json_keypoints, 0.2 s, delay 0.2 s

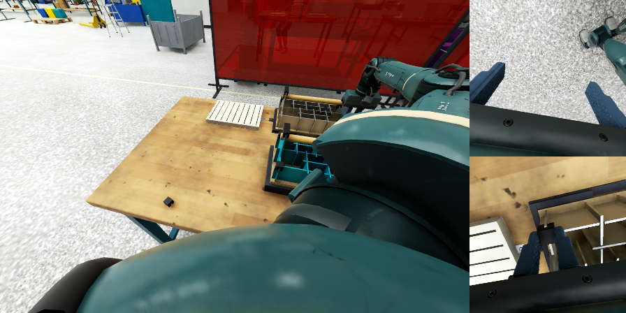R 209 -787 101, 0 -1 -100, 81 59 0, 21. L 299 422 262, 1 -1 -100, -63 -78 0, 110. Base. Head -41 48. Camera 88 -49 507, 51 -44 -74, -65 -76 0
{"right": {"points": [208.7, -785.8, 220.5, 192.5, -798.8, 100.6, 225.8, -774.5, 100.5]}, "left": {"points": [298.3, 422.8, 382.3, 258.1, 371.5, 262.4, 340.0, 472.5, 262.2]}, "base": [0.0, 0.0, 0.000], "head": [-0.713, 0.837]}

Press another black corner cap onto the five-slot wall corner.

{"right": {"points": [210.6, -787.9, 223.0, 202.0, -793.6, 103.1, 218.2, -781.8, 103.0]}, "left": {"points": [299.1, 420.0, 383.3, 258.7, 369.1, 263.3, 340.7, 470.0, 263.3]}, "base": [0.2, 0.0, 0.000], "head": [-0.711, 0.837]}
